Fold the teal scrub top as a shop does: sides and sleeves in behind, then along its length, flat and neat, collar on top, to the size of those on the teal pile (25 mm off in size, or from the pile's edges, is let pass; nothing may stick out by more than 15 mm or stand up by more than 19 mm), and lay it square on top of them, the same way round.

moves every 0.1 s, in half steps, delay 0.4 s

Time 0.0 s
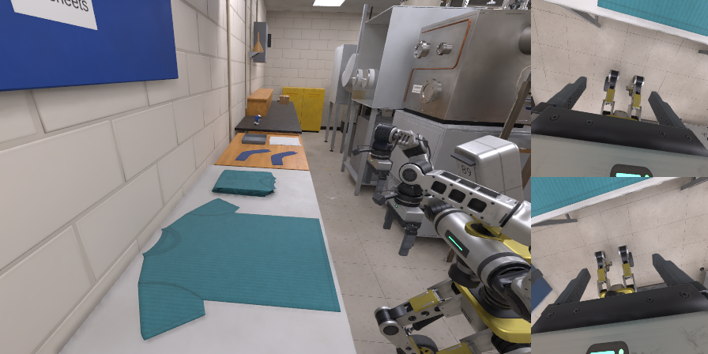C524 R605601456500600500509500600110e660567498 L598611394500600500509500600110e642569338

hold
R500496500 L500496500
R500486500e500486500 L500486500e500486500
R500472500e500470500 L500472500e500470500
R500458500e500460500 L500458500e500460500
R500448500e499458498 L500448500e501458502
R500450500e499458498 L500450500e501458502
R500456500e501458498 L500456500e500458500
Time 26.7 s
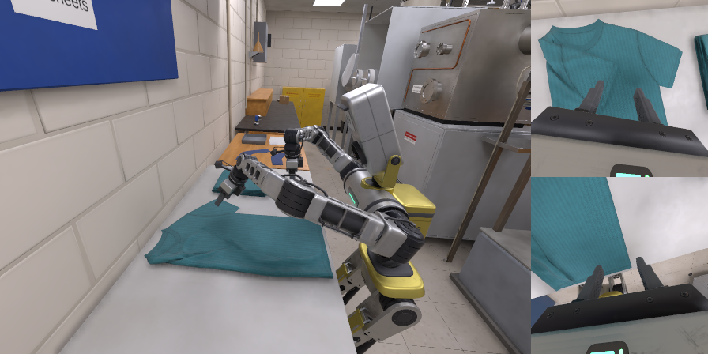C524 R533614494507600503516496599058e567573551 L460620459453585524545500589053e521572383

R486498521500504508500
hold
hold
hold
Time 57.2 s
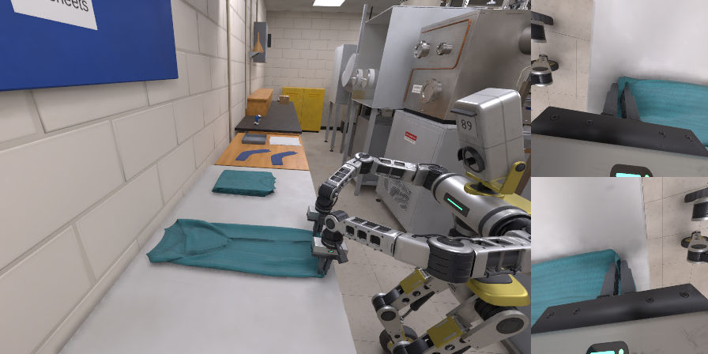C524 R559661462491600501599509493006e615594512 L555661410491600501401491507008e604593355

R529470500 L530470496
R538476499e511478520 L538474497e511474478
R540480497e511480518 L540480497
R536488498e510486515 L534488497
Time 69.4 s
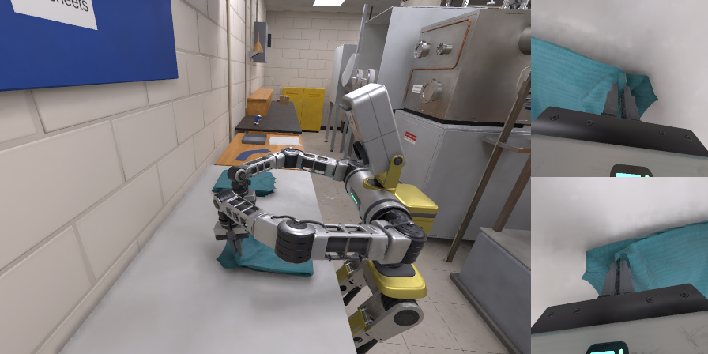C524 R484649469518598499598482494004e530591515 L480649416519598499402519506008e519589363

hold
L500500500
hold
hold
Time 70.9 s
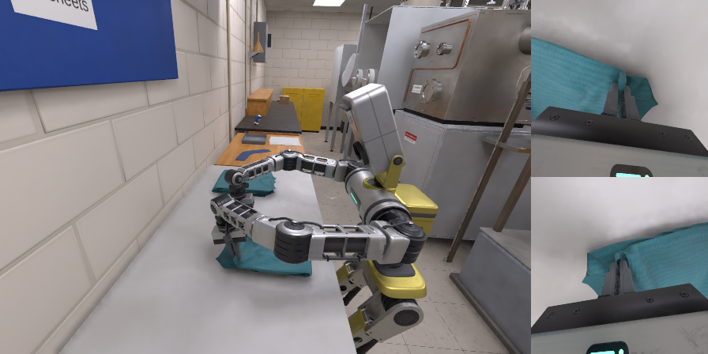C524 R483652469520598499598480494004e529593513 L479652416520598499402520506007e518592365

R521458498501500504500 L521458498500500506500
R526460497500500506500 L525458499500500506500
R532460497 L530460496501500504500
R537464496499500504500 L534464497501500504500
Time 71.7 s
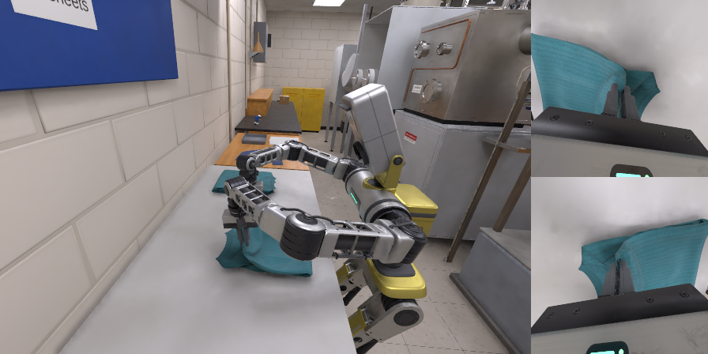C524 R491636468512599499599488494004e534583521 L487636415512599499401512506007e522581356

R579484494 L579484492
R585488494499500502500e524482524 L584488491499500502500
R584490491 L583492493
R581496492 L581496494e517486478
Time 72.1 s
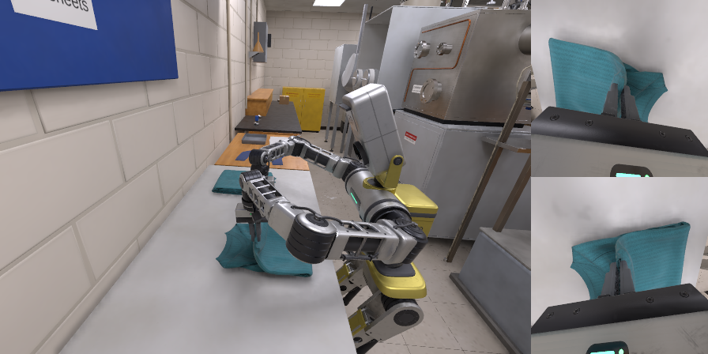C524 R502630467509600499599491494004e538580527 L498630414509600499401509506007e525577350

R577506493 L575506493e516488482
R573518494 L571516494
R567530492501500496500 L564530494
R562540493 L560540495499500496500
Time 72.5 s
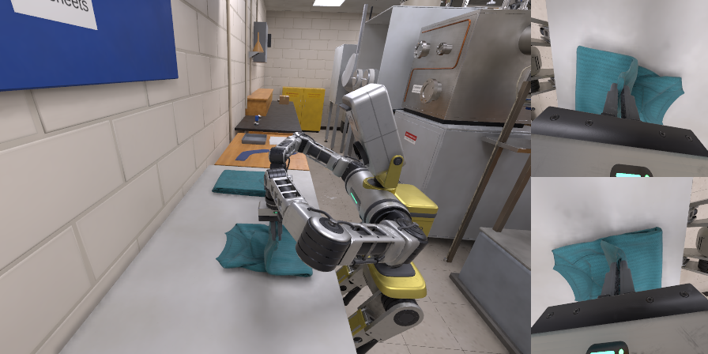C524 R517627466507600499600493494004e543577533 L513628413507600500400507506007e530574343

R556546495499500496500 L554546495
R547546497499500496500 L547546495501500496500
R538542497 L538542497501500496500
R530538496499498498500 L530538496499500496500
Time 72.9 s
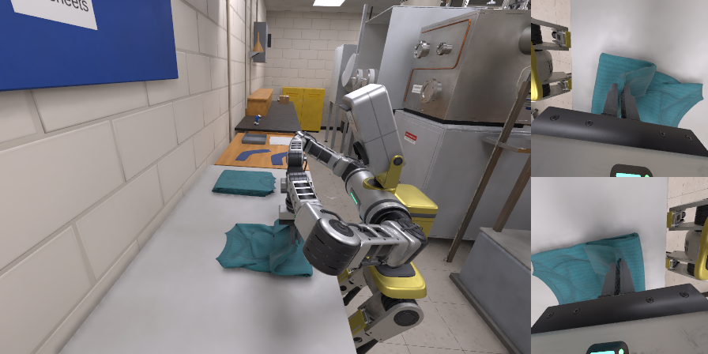C524 R534630464507600499600493494004e545577535 L529630411507600500400507506007e532573340

R524536497499498496500 L523536498499500496500
R519534499e493510496 L519534499e494510505
R515532498501500498500 L515532498501500496500
R513530500499500498500 L513530500
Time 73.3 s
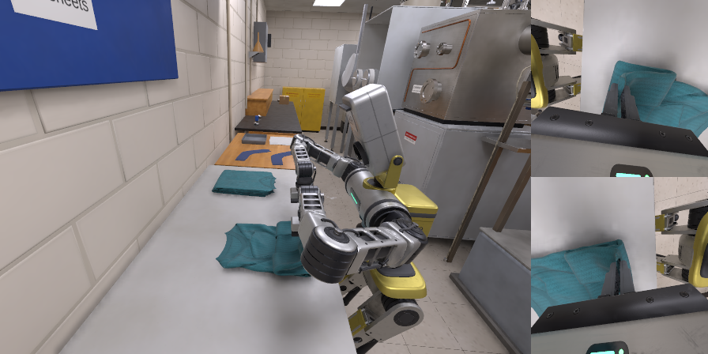C524 R546640463510600500599490493004e544581535 L541640410510600500401510506007e531577339

R511530499499500496500 L511530499499500498500
R508528500 L509528498499500498500
R504516499 L504516499
hold
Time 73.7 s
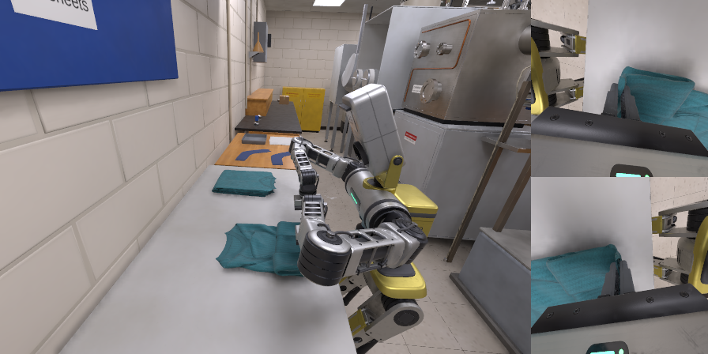C524 R550648463512599500599488494004e543584535 L545648410512599499401512506007e529580340

hold
R500500500
R500500500500500500510 L500500500
R500500500500500500504
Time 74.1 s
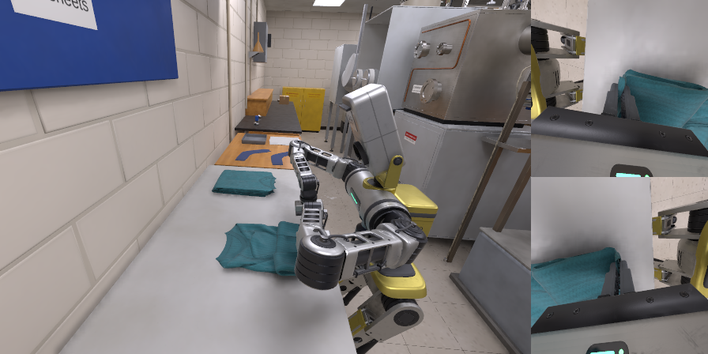C524 R552653463514599499599486494004e542587534 L547653410514599499401514506008e528583341

R500500500500500500507 L500500500500500500506
hold
R500500500500500500507 L500500500500500500508
hold
R500498500
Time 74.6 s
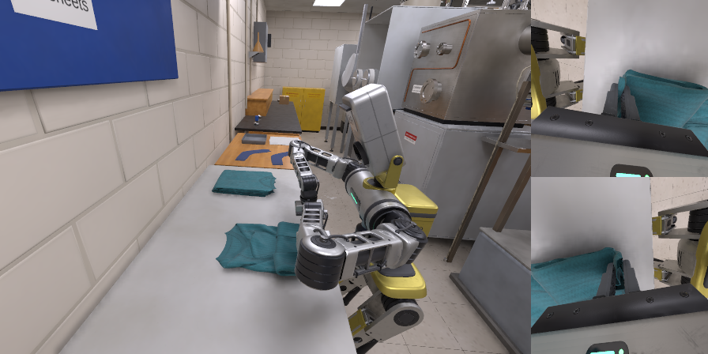C524 R552653463514599499599486494014e542587534 L547653410514599499401514506008e528583341

hold
L500498500
hold
hold
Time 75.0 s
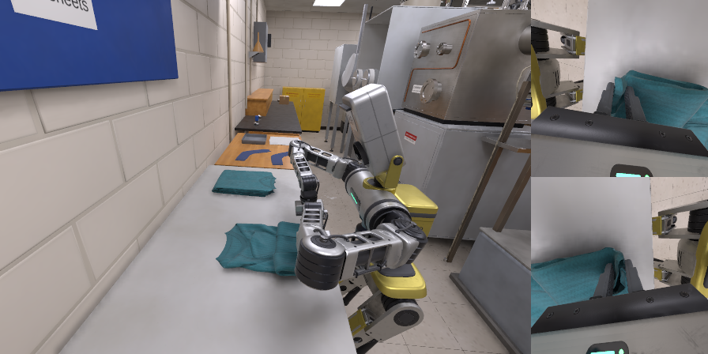C524 R552653463514599499599486494021e542587534 L547653410514599499401514506020e528583341

hold
hold
hold
hold
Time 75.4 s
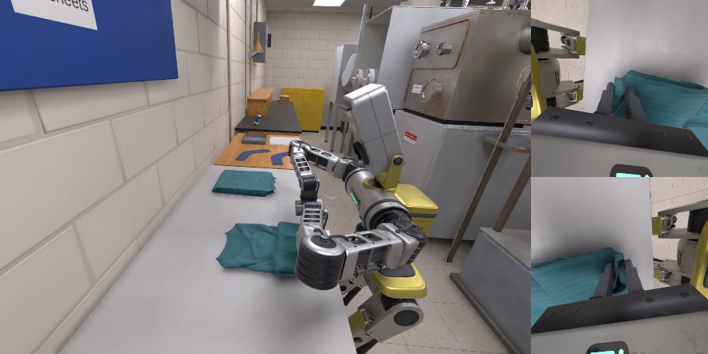C524 R552653463514599499599486494021e542587534 L547653410514599499401514506020e528583341

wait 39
R500500500500500500506 L500500500500500500506
hold
R500500500500500500505 L500500500500500500505
R500498500 L500498500
R500498500500500500504
R500498500 L500498500500500500503
R500496500 L500498500500500500505
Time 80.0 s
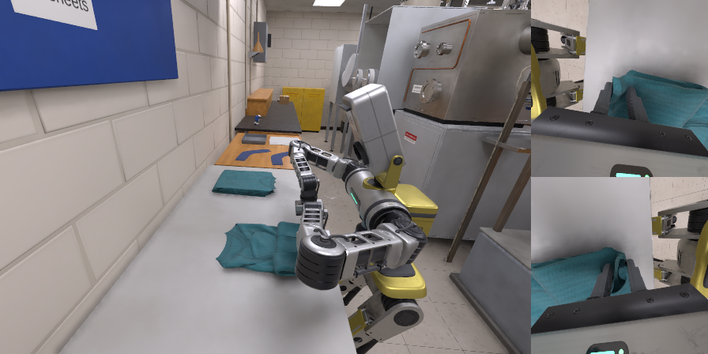C524 R552653463514599499599486494031e542587534 L547653410514599499401514506031e528583341

R500496500 L500496500
R500496500500500500503 L500494500
R498488501 L498490499
R495480503499500502500 L494482498499500502500
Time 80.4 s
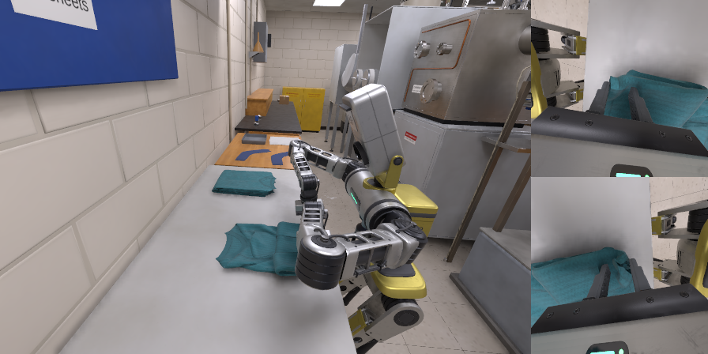C524 R552652463514599499599486494035e542587534 L547653410514599499401514506036e528583341

R492470506501502504500 L492470498501500504500
R491462508501502504500 L488462497500500506503
R488456507500500506500 L487458496500500506500
R485456508500500506503 L485456496500502506500
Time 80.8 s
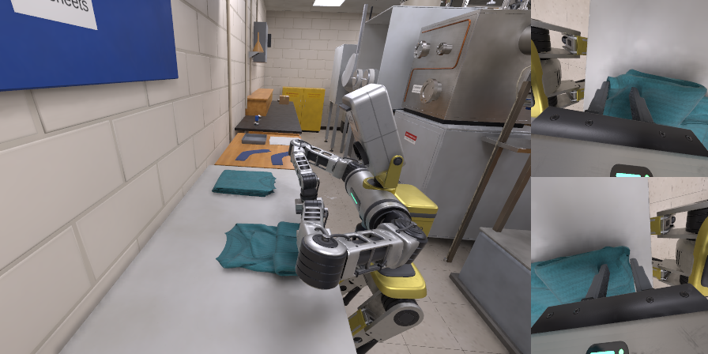C524 R552650463514599499599486494038e542586535 L547651410514599499401514506036e529582340

R485460508500500506500 L483458495500502506500
R485466508500500506500 L483464493500500506500e515478490
R484474504500500506500 L485472494501500504500e514482489
R485482502503500505500 L486480492501502504500
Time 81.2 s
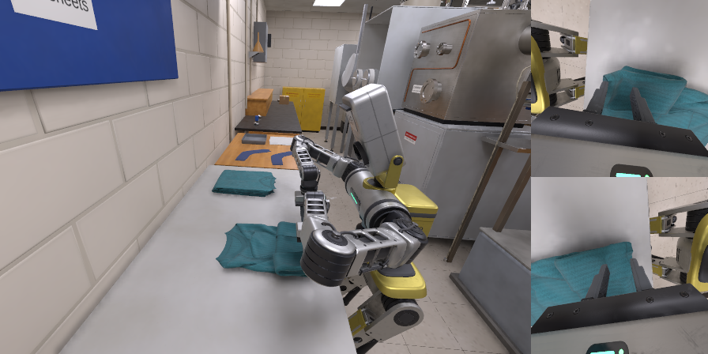C524 R550643464510599499599490493038e545582536 L545644409510600499401510506039e531578338

R485488500503496505500 L484484491499504504500
R488490499501494504500 L484486491499506504500
R487490500501492504500 L484484491499508504500
R485490500501490504500 L482484489499510504500
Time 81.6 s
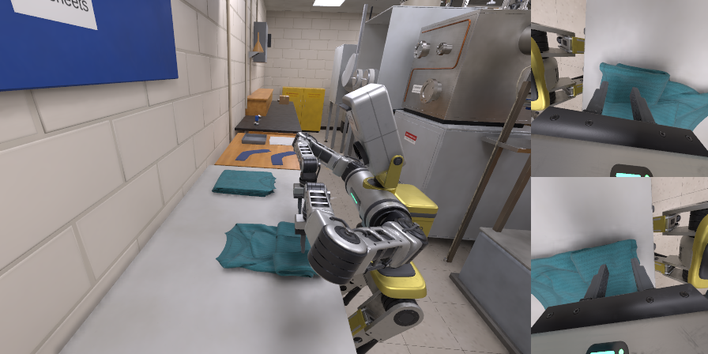C524 R546635466505600499600495493041e548578538 L541635408505600500400505507039e534574336

R484490497501486504500 L483486487499512504500
R485492496501484504500 L483488487499514504500
R487492496503482505500e496488491 L483488487499516504500
R487492496503480505500 L482488484499518504500
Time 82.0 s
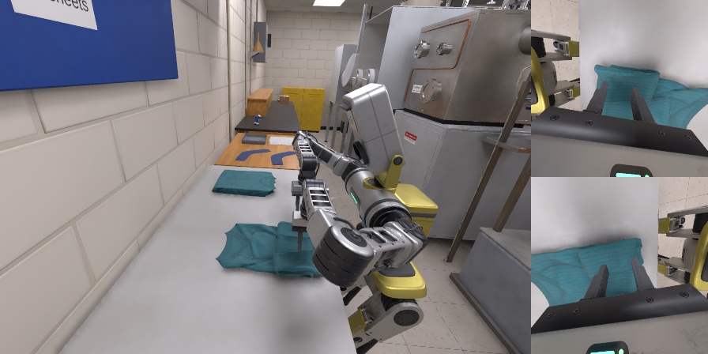C524 R544633466502600501600498498041e547577537 L538632405502600499401502512039e536573334

R485492494503478503500 L482488484499518504500
R485494494503478503500 L482488484499520504500
R485494494503476503500 L482488482497522503500
R485494494503474505500 L482490482497524503500
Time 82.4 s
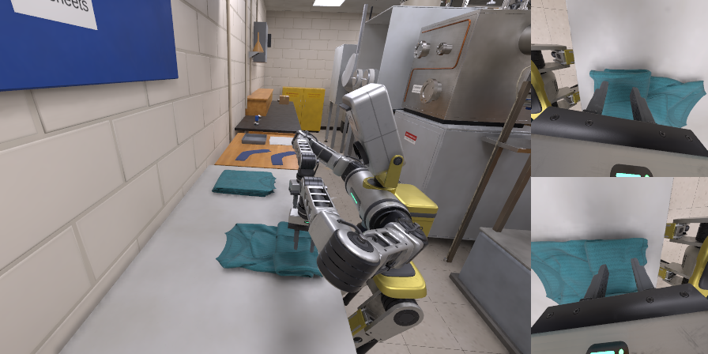C524 R540631465498600502599502511041e547576536 L534629402499600498403499523039e538574332

R486494492503472505500 L482492482496524505500
R486494492503470503500 L480492482497524503500
R486494490503470503500 L481492480497526503500
R484496489503470503500 L483492480497526503500
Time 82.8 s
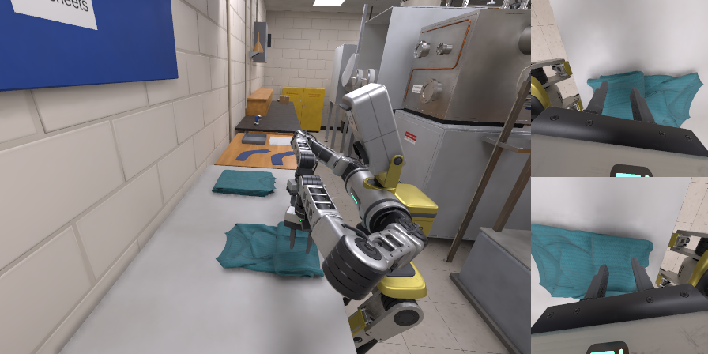C524 R537629463495600504596504528041e545575534 L530626399496600498408497538039e540574329

R486496490503468503500 L483492480497526503500e514500487
R486496490503468503500 L483494480497528503500
R486496490505468504500 L483494480497528503500
R487498488505468504500e493494490 L483496480497528503500
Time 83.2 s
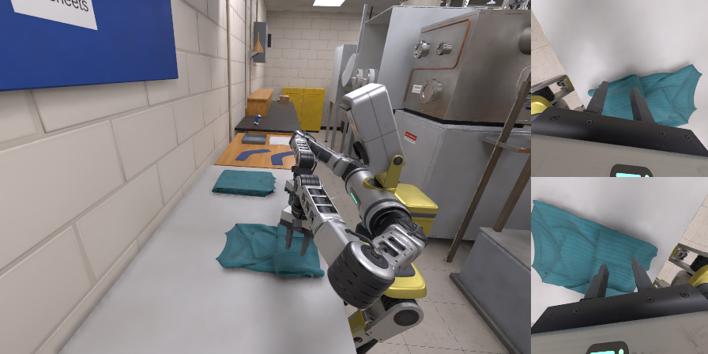C524 R534628461491600504587505548041e543575531 L526625395493600497417496555039e541576326

R487498488503466503500 L481496480497528503500
R487498488503466503500 L481496480497528503500
R487498488505466504500 L483496480496528501500
R486498485505466504500 L483496480496528501500
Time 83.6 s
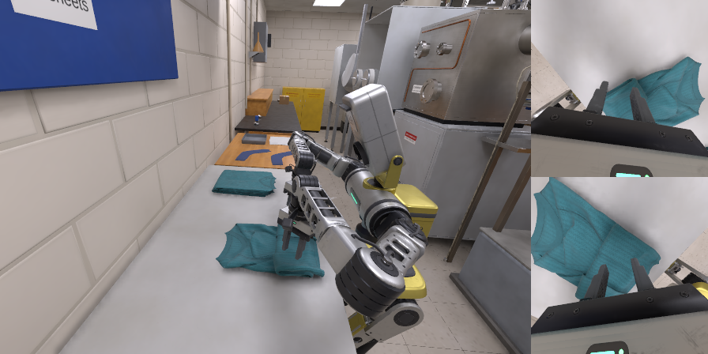C524 R531627460488599505575506566041e541576529 L523623391490599496428495569039e544577323

R487498486503466503500 L483498480497528503500
R487498486503466503500 L485498481497528503500
R487498486505466504500 L485498481495528503500
R487500486506466502500 L483498480495528503500
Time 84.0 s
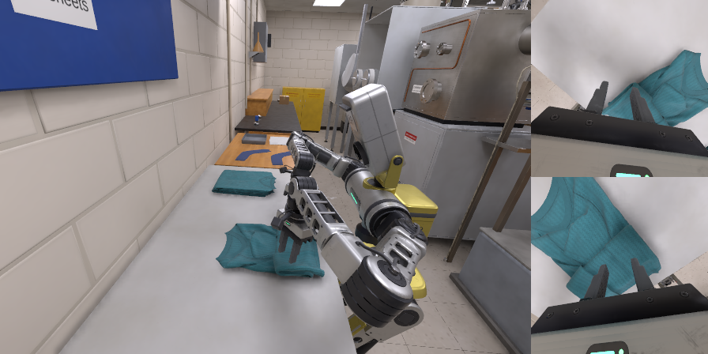C524 R529627457485599505556505583041e539575526 L519623387488599496444496583039e546579321

R487500486504466501500 L483500480498530501500
R488500484503466503500 L483500480498530501500
R491500487503474503500 L487500486498522501500
R495500494 L496500493
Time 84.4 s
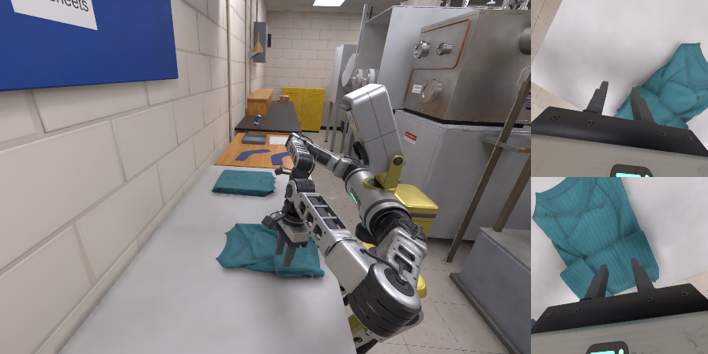C524 R526627454482598504533503594041e538576524 L515622383485599496463498593039e549581318

hold
L500500500
hold
R497500497500498500500
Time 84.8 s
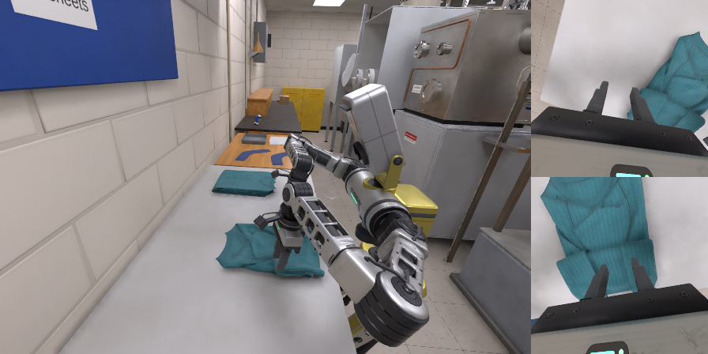C524 R523627451479598502509500600041e536577522 L512622378483599498483499599039e551583316

R490502491500494500500
R482506482500490500500
R478508477500488500500e490500483
R473510471500486500500
R466514465500482500503
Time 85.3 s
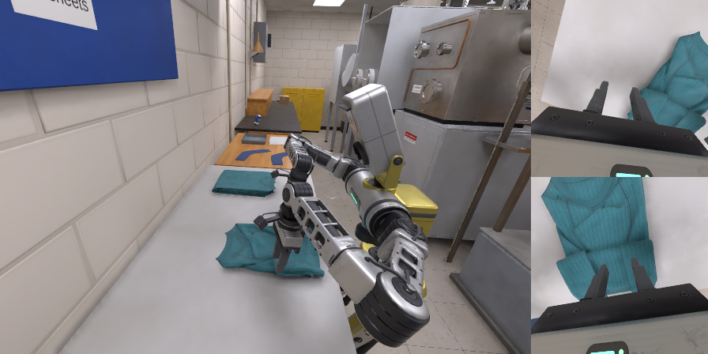C524 R523627450479598502509500600041e536577521 L512622378483599498483500599039e551583316

R461522462500478500500 L500500500
R457526456500476500500
R455534454500474500500
R455542456499476502500
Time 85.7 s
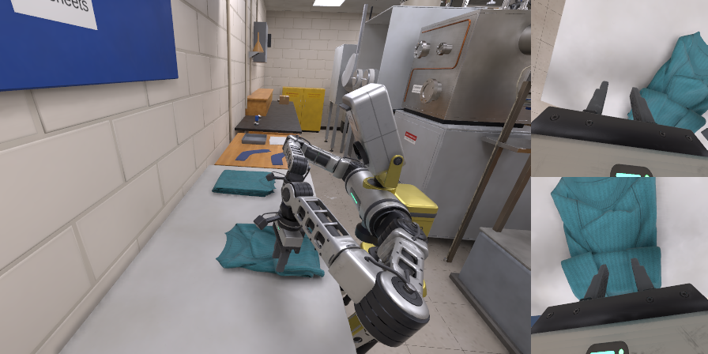C524 R518628446479598500500500600041e534578518 L512622378483599497483500599039e551583316

R459546461498480501500
R464550467498484501503
R470550475500490500500
R476550483500494500500
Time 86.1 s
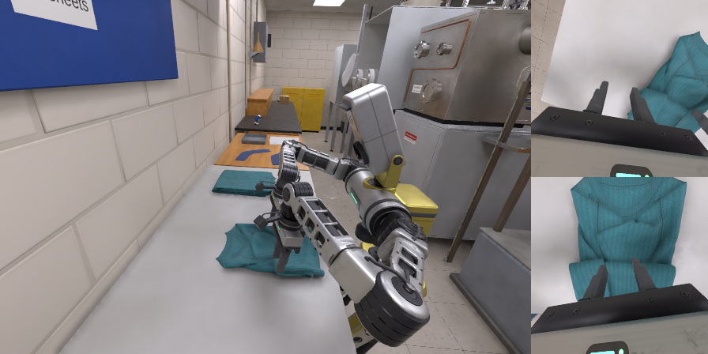C524 R509634437480598497482499598044e529582510 L512622378483599497483500599039e551583316

R482548489
R487544494
R491540495
R495534496
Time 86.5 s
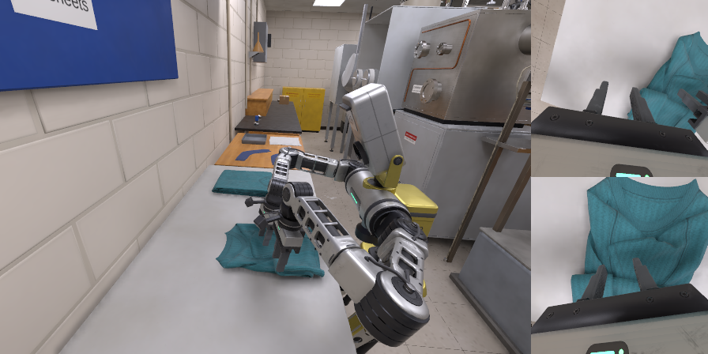C524 R501644429481598494471500596047e527588503 L512622378483599497483500599039e551583316

R497526497
R498520499
R500514500
hold
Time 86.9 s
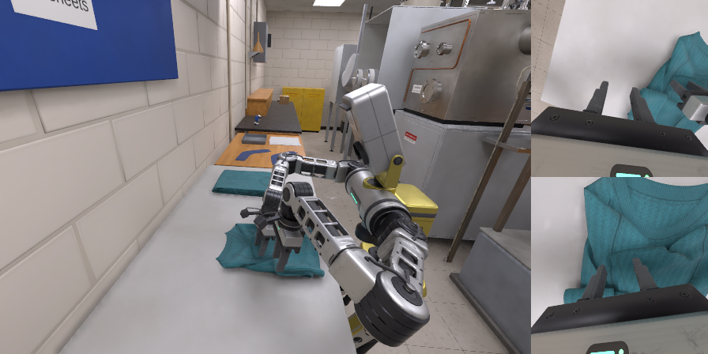C524 R498654428481598494469500595047e526594501 L512622378483599497483500599039e551583316

R500500500500500500497
R500498500500500500508
hold
hold
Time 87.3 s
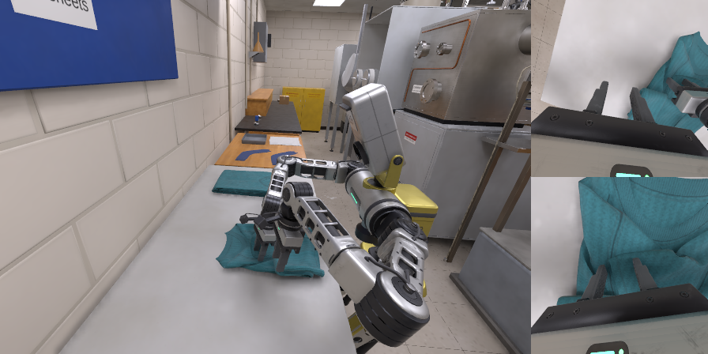C524 R498659427481598494470500595047e526596500 L512622378483599497483500599039e551583316

R499500502500500500495
R499500504500500500492
R498500506500500500490
R498500506
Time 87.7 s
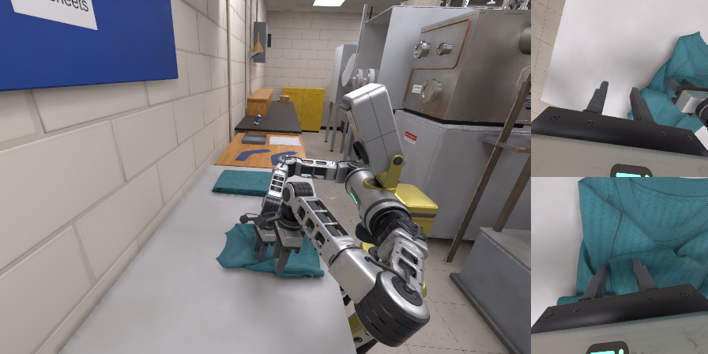C524 R498659427480598494470500595045e526596500 L512622378483599497483500599039e551583316

R497500503500500500495
R497500503
R499500504500500500492
R500500506
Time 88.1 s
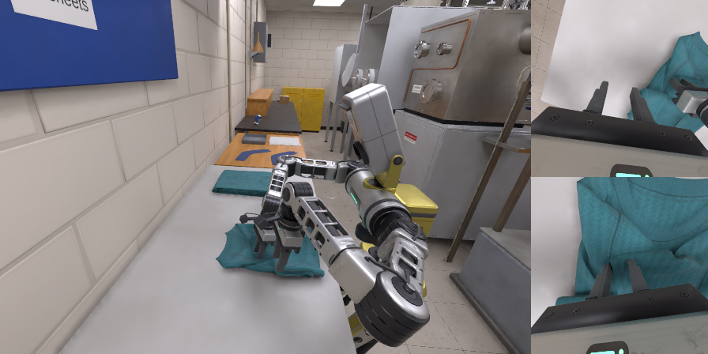C524 R498659428480598494470500595030e526596501 L512622378483599497483500599039e551583316

R498500506500500500494
R496500505
R498502506500500500496
R498502506
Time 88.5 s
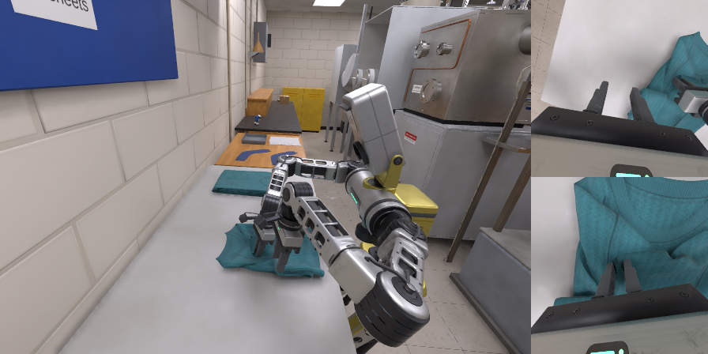C524 R497659429480598494470500595017e526596502 L512622378483599498483500599039e551583316

hold
R499500504
hold
hold
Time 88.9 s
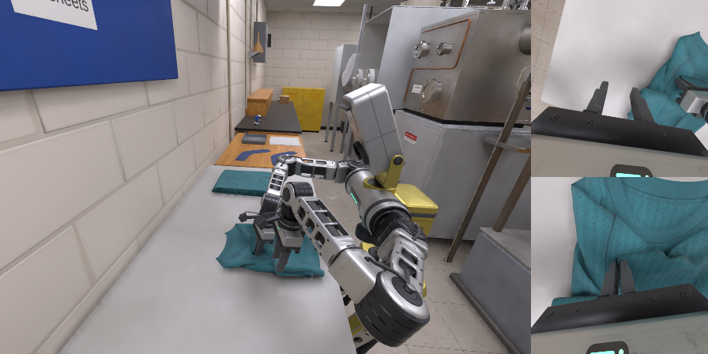C524 R497659430480598494470500595006e526596503 L512622378483599498483500599039e551583316

hold
hold
hold
hold
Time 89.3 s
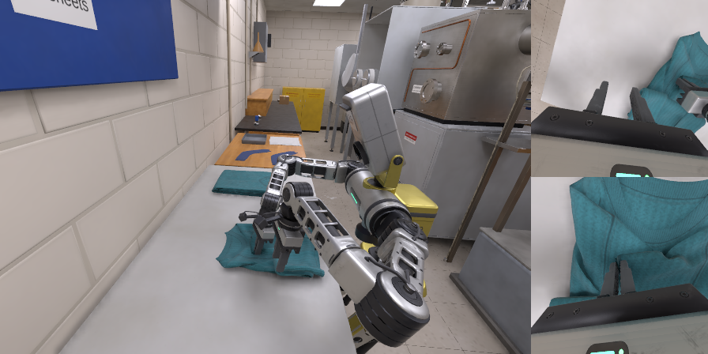C524 R497659431480598494470500595006e526596503 L512622378483599497483500599039e551583316

hold
R500502500
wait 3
R499492504
R496480505500502500500
R494474507500504500500
R494472507500504500500
R493470508500504500500
R493470508500504500500
R493470510500504500500
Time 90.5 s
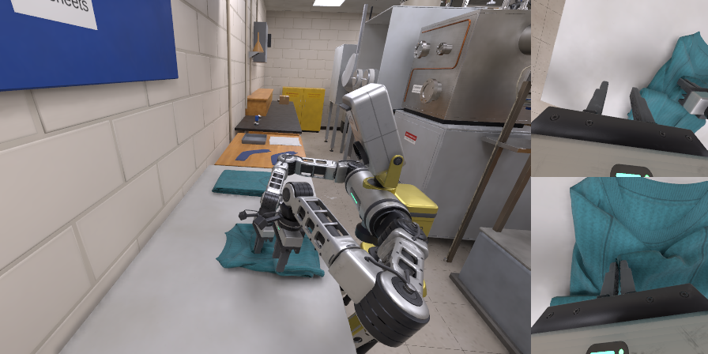C524 R496657431480598494470500595006e526595504 L512622378483599497483500599039e551583316

R492468512500506500500
R492466514500506500500
R493466517500506500500
R492464521500508500500
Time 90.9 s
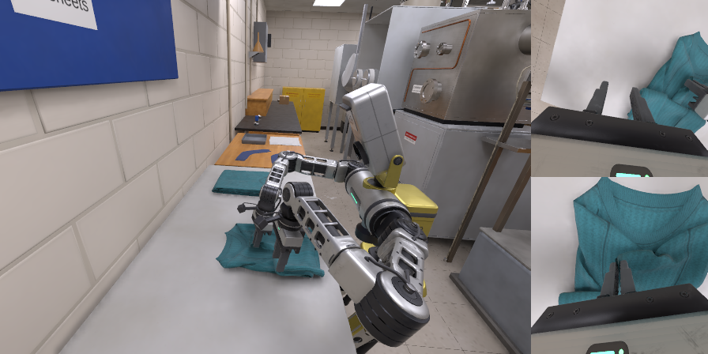C524 R495651433480598494473500596006e527592505 L512622378483599497483500599039e551583316

R493462525500510500500
R493460531500510500500
R491458537502512501500
R492456541500514500500
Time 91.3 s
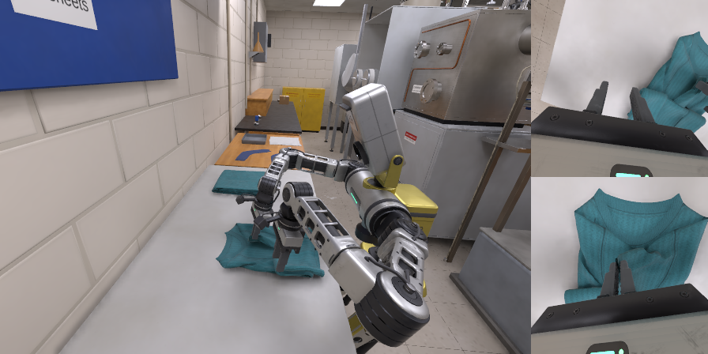C524 R494645435480598495476500597006e528589507 L512622378483599498483500599039e551583316

R492456548500514500500
R494460555500514500500
R496464557500516500500
R501470561500518500500 L499500502
